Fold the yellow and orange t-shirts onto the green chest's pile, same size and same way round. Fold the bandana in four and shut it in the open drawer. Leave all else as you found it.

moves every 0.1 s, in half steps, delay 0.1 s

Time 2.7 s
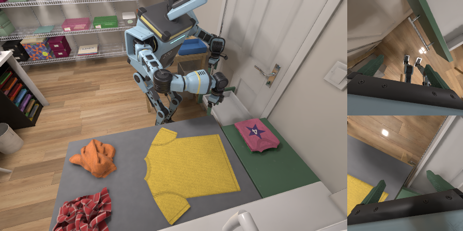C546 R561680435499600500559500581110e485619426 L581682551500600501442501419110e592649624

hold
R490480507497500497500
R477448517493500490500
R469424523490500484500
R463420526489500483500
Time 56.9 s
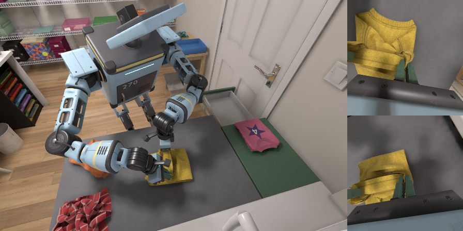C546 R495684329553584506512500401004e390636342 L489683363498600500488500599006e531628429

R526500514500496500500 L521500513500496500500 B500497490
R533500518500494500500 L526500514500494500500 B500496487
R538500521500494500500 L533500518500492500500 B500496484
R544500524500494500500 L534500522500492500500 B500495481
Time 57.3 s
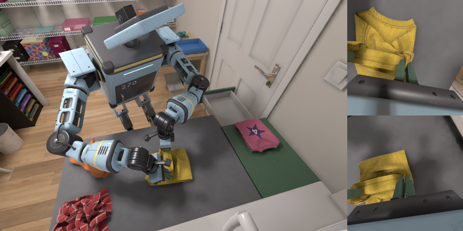C546 R495684329553585507512500401004e391637343 L489683363498600500487500599006e532629428

R550500527500492500500 L540500525500492500500 B500494480
R551500528500490500500 L541500527501492501500 B500494479
R552500529500490500500 L543500525501492501500 B501494478
R555500529500492500500 L544500527501492499500 B501494477
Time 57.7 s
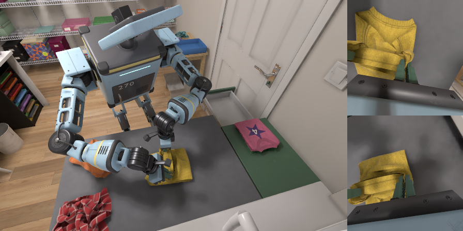C546 R495684329553585507513500401004e391637344 L489683364498600500487500599006e536630426

R554500528500492500500 L544500527501490499500 B500494478
R550500527499492499500 L541500527500490500500 B500494479
R548498528499492499500 L537500525500492500500e536496530 B500495480
R544500524500494500500 L534502522500494500500 B500495481
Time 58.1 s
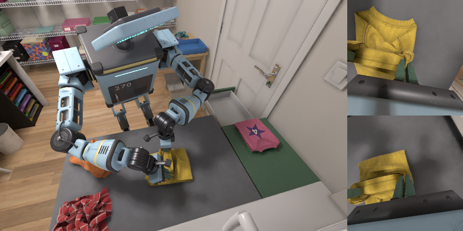C546 R495684329553585507513500401004e392637347 L489683363498600500487500599006e539631423

R538500521500494500500 L533500518500494500500 B500496484
R531500517500494500500 L524500515500494500500 B500496487
R524500513 L518500513500496500500 B500497490
R514500508500498500500 L514500508 B500498493
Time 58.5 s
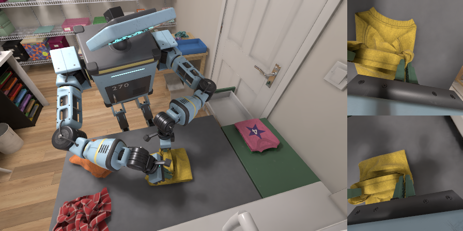C546 R495683329553584507513500401004e392637349 L489683363498600500487500599006e541630421

R507500504 L506500503500498500500
L503500500
hold
hold
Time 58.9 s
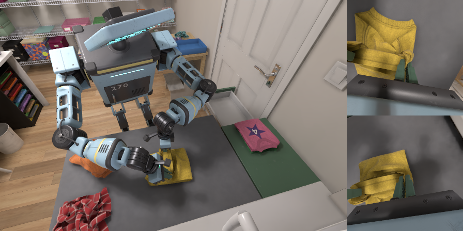C546 R495683329553584507512500401004e392637350 L489683363499600500487500599006e541630421

hold
R492504497500500492500 L493504499501500487500
R483508497501500484500 L487510499503500477500
R479510496503500480500 L480512497503500472500
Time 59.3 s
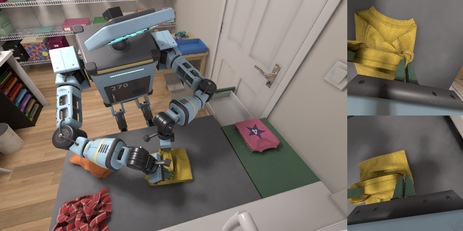C546 R494684329556582507512499401004e388639350 L489683363504600500487500599006e538630418

R480508497503500480500 L483512497503500472500
R480508497503500480500 L483510497504500470500
R482508496503500480500 L483510497503500472500
R479510496503500480500 L482510499503500472500e449482466
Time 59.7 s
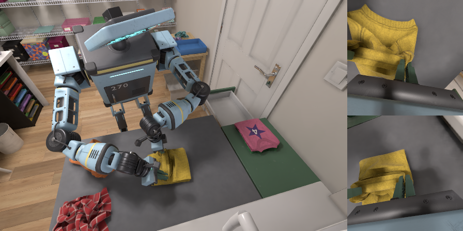C546 R490686329566574508512500401004e381644351 L485686363522597503487500599006e530629412

R479510496503502480500 L484510499503500472500e447470465
R479510496501502482500 L483508497503500472500e442468465
R480508497501500482500 L482510499504500473500e436472468
R480508497503500480500 L482508499504500473500e435474472
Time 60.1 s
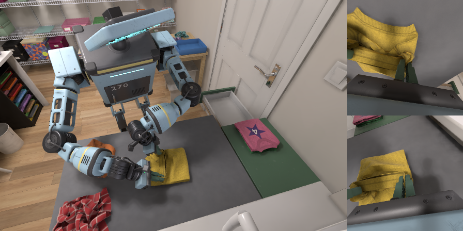C546 R485688328577563509512500401004e371651354 L481688362545589505488500599006e515622403

R482508496501500482500 L484508499504500473500e433480476
R489506497500500489500 L490506499503500483500e459490487
R496500499
hold
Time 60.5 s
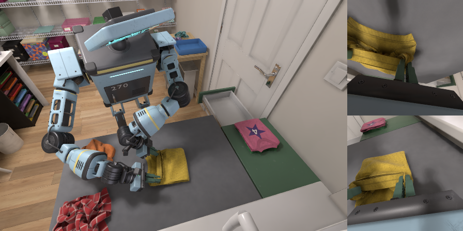C546 R482689327583554510512500401004e368654356 L478689362558581507488500599006e506620400

hold
hold
hold
L500500500
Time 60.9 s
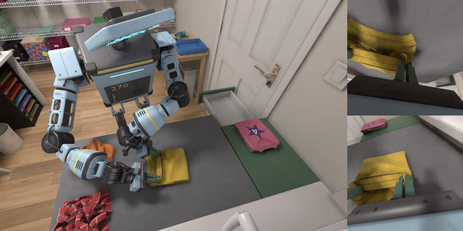C546 R482689327584554510512500401004e367654356 L478689362558581507488500599006e506620400

R497500500500500500520 L499498499499500501519
R487496499501500501500 L487494499499500504500
R475492497500500506517 L477488497499502510516
R469486497500500508500 L472484497499502513500
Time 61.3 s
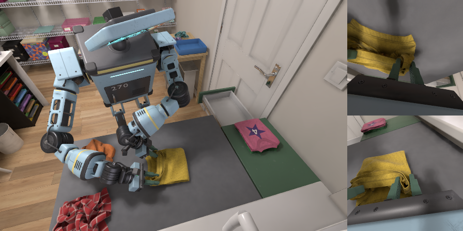C546 R480688327583556510512500401026e365653356 L476688362555583506488500599027e506619400

R469484500500500511500 L473482496497500511500
R472482497500500514500 L477480497499500513500
R476478496497500517505 L483478500500500514505
R480476494497500520500 L492474503499500516500
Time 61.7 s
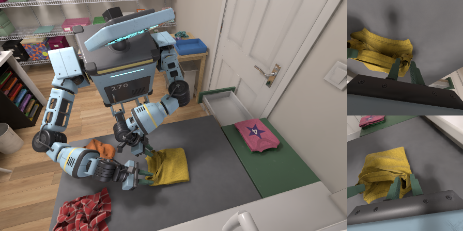C546 R473684326577564509512500401031e361648353 L471684361546588505488500599032e507618400

R484472493497500520503 L494472506499500516500
R487472496497500520500 L496472504497500514500
R489472497499498521500 L497472503499500513505
R489470497499500521500 L499472504500500514500
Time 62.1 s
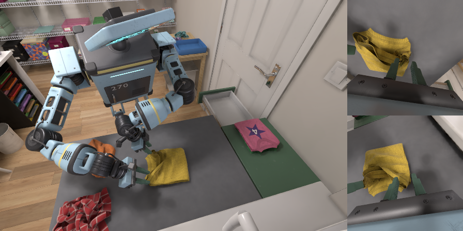C546 R471679325568573508512500401034e362643351 L470678362538593504489501599037e512616401

R490468496497500520505 L500470506499500516503
R492470497496500521500 L500472508499500516500
R493470499497498523504 L503474508499498516503e533486513
R496472499496488521500 L506476508496488516500
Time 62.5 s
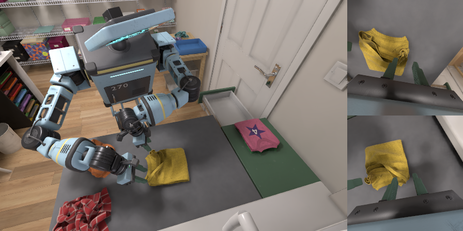C546 R468672325554584506512500401043e366633346 L470672363526597503488500599043e520613404

R500472500496478518500 L509476508492480514503
R504476499494476517500 L513480510489476514500
R508476497494476517505 L518482510490476513503
R510480496494478517500 L524484510493476513500
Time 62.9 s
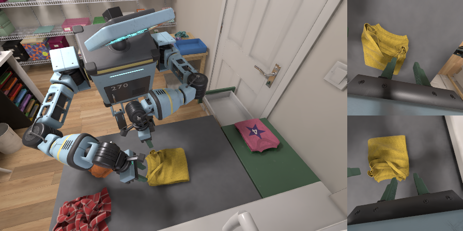C546 R469666324541591511529499404048e375627344 L473667365515599499472506596049e528612408

R511482494494480514500 L526484511493478513500
R514484494496480513500 L527486513492480511500
R516484496496480513504 L528490511493482510504
R518488496496482513500 L528492511493484510500
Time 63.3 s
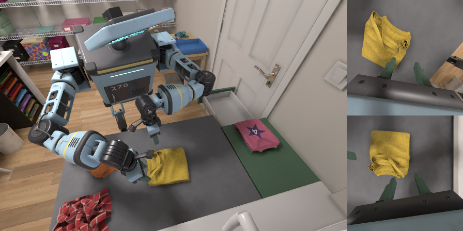C546 R471663323531594513541499409052e382622344 L478664368508600495458508591053e535613413

R517488494494484511500 L528492511493484510500
R517490494494484511500 L530492510494484509500
R517492494496484510500 L527494510494484509500
R511494497497490506500 L517498506
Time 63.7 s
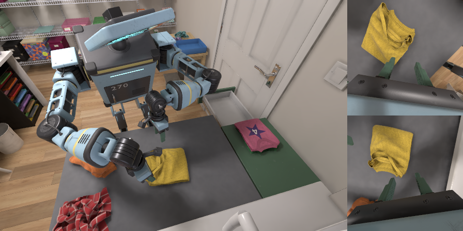C546 R475660322520597513554500416052e394617345 L484662370501600490446509584053e545614421

R504498499499498501503 L507500501499496501503
hold
hold
hold
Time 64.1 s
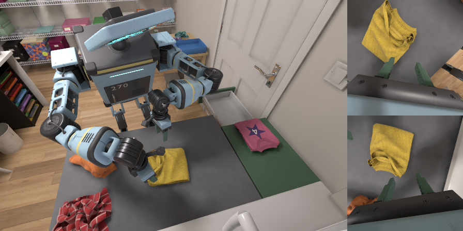C546 R476660321519597513555500416055e395616345 L485662370501599489444509583056e546615422

hold
R514502528501508499506 L515506487500510506500
R527506555501518496512 L532512473500520511500
R533512566501522496500 L539518469500524514500
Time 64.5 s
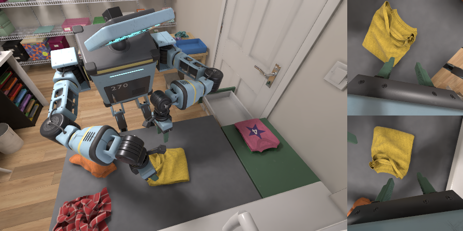C546 R478660325520597512551500414067e395617345 L488663368498599490448508585056e547615423

R531516562503524494508 L541522470500524514500e516514521
R531522559503524492500 L538528470500526514500e514514520
R527528555503524492507 L537532474499526513500
R526534548503526494500 L534538477499526513500
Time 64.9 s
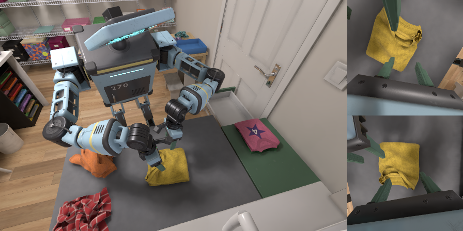C546 R485664339527596509535499406082e394621346 L496669362486599492465503594056e550618427

R524536541503526494507 L532538479499526516500
R523540534503524494500 L530542481499526516500
R519544527503524492500 L528544486500524514500
R518552521503516489500 L525550489500516514500
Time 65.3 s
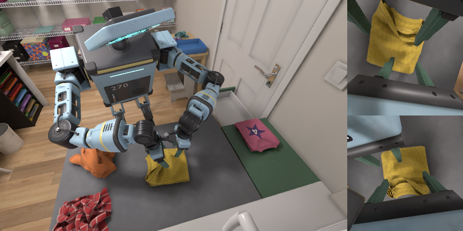C546 R490672347532595505517500401089e395627347 L503677358473596495483500599056e551624430

R516562515501506487500 L524556490497506514500
R514566511501500487500 L523560494497502514500
R510564507501500487500 L518558498497500511500
R504542504 L510536501
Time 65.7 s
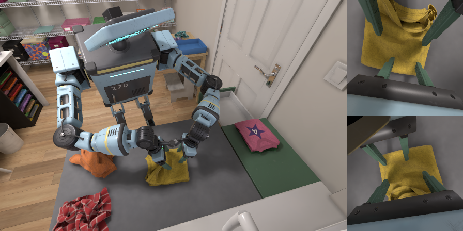C546 R493686351541591505512500401089e393636350 L508690357463593496489499599056e550631432

L504512501499500501500
L500500500500500500497
R500500500
hold
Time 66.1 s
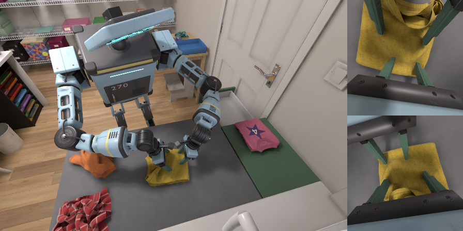C546 R493689351543590505512500401089e392639351 L509693357462592496488500599053e550634433

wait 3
L500500500500500500503
L499502499
hold
L500502500500500500497
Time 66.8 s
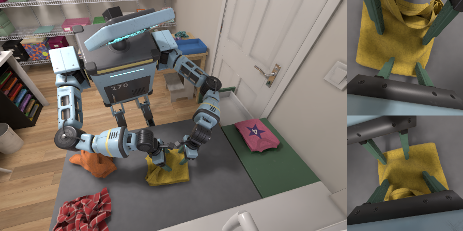C546 R493689351543590505512500401089e392639351 L509693357462592496488500599056e550634433

L500502500
L500504500
hold
hold
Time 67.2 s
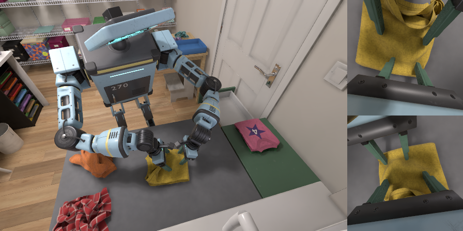C546 R493689351543590505512500401089e392639351 L509693357462592496488500599053e550634433

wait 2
L499502499500500500503
R496502499501500499500
R484502496501500496500 L500502500500500500497
R473504496500500494500
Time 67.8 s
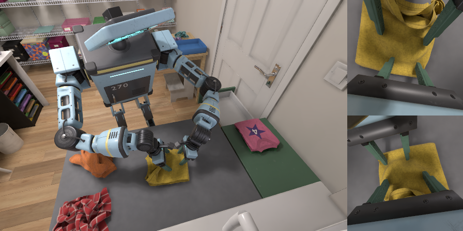C546 R492689351543590505512500401089e390640350 L509693357462592496488499599056e550634433

R469504495501500493500 L499502501
R469504495501500493500
R467506496500500494500
R469506497500500494500 L499502499
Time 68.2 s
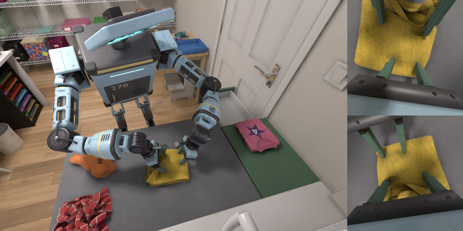C546 R487690350547588506512500401089e383641350 L509693357462592496488499599053e550635433

R469504495501500496500
R467506496501500496500 L500502500499500501503
R469506497501500496500 L500504500
R469506495500500497500
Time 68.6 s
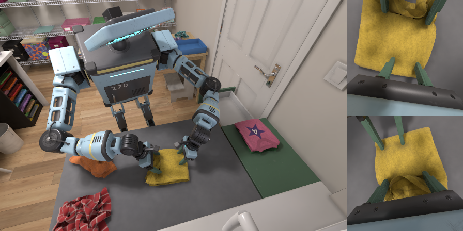C546 R480691349551586506512500401089e375643350 L508694357461592496488500599055e550635433

R467508493 L500502500500500500497
R467508496
R469508495
R473508493 L499502499
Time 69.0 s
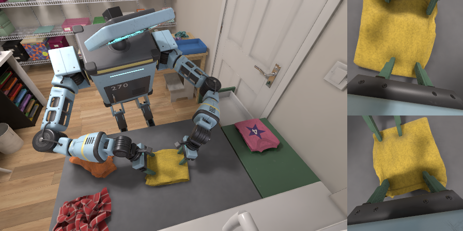C546 R472693348552585506512500401089e366644351 L508694357461592496488499599053e550635433

R484506496
hold
hold
L500502500499500499503
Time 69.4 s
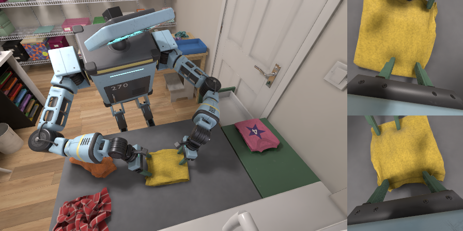C546 R469694347552585506512500401089e364644351 L508694357461592496488499599053e550635433

hold
R500502500 L500502500500500500497
R501502501 L500504500
R501504501
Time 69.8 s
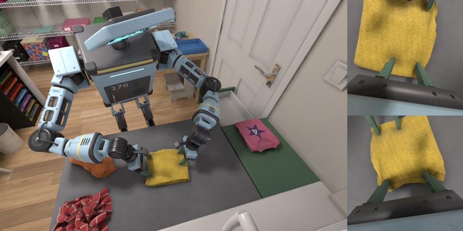C546 R469694347552585506512500401089e364644351 L508694357461592496488500599053e550635433

hold
R503504500
R503504500
R503504500 L500502500500500500503
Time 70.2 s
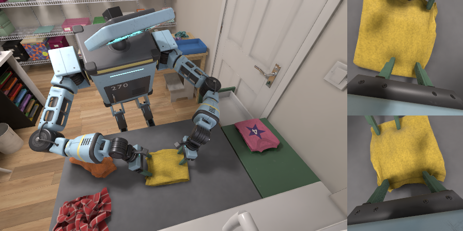C546 R470695347552585506512500401089e364644351 L508694357461592496488499599053e550635433

hold
L499502499
R500502500 L499502499499500499497
L500502500
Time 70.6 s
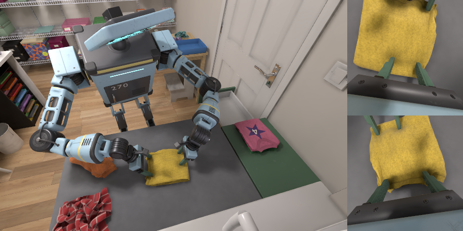C546 R470695347552585506512500401089e365644351 L508694357461592496488499599056e549635433

R501502499
hold
hold
hold
L500504500500500500503
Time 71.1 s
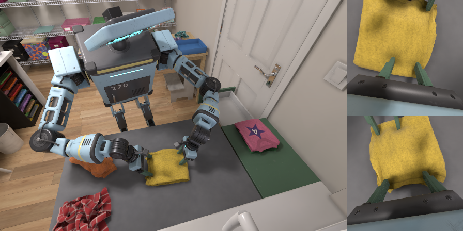C546 R470695347552585507512500401089e365644351 L508694357462592496488500599053e550635433

hold
hold
L500502500500500500497
hold
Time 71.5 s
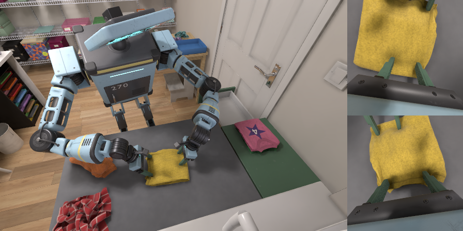C546 R470695347552585507512500401089e365644351 L508694357462592496488499599053e549635433

hold
R500464500 L500470500
R500432500500498500497 L500440500500498500500
R500434503500490500500 L500440500501490499500
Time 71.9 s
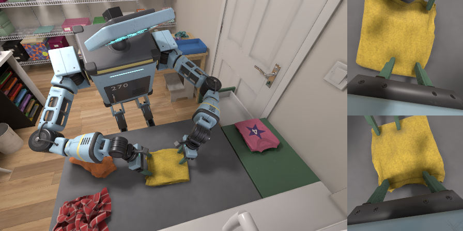C546 R470688347552585507512500401086e364641350 L508688357462592496488499599053e551632433

R499460504501482501500 L499464501506482497500
R497482500500474503500 L494482500510476496500
R496492499500470503494 L493492499511472494500
R494498497501468504500 L487498499511472494500
